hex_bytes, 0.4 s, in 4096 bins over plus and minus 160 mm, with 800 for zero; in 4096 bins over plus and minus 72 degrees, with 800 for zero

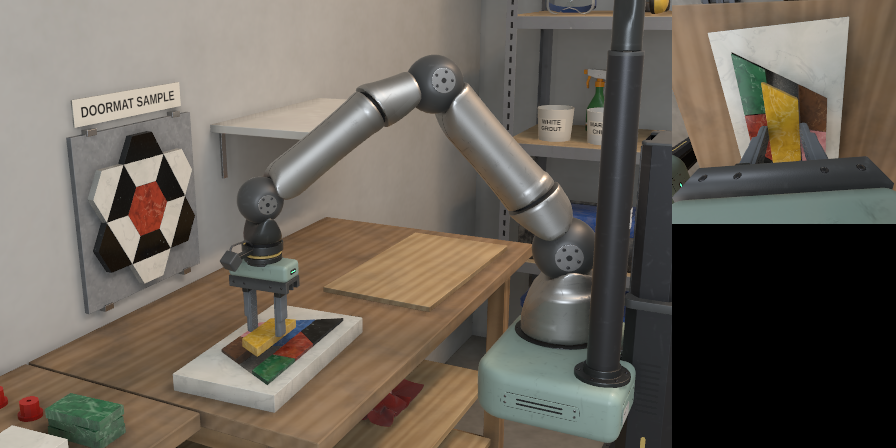R -130 564 1340, 0 100 0, -90 0 43, 44. Camera 1490, -1 28 96, 100 2 0

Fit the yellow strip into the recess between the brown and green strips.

8AC8258808028067F2B1C
